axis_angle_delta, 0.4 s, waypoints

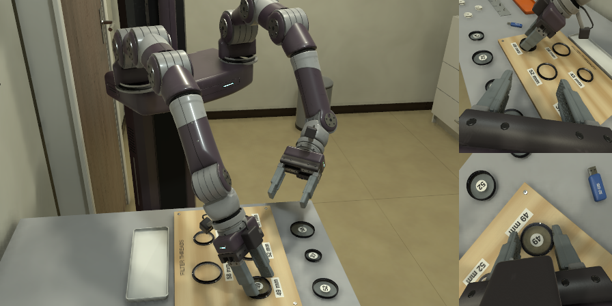R 690 -303 815, 49 14 -86, 28 -96 0, 50. L 592 -122 891, 31 -82 -48, -94 -35 0, 68. Camera 1189 -803 1491, -67 57 -48, 65 76 0

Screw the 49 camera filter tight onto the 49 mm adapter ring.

right position: 0.2 0.0 0.0; rotation: 0.01 0.01 -1.00 27.8; gripper: 4.4
left position: 0.1 0.0 -0.1; rotation: -1.00 -0.04 0.07 0.1
